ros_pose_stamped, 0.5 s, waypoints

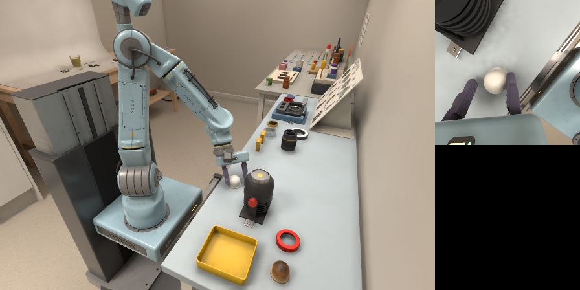R 343 111 22, 37 -37 -85, -71 -71 0, 55. Camera 567 -452 538, -36 77 -53, 90 43 0
pose: {position: {x: 0.3428, y: 0.1107, z: 0.0219}, orientation: {x: 0.889, y: -0.370, z: 0.250, w: 0.101}}
gripper: {position: 0.0547}

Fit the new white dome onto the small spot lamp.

pose: {position: {x: 0.3426, y: 0.1105, z: 0.0222}, orientation: {x: 0.889, y: -0.369, z: 0.252, w: 0.102}}
gripper: {position: 0.0332}
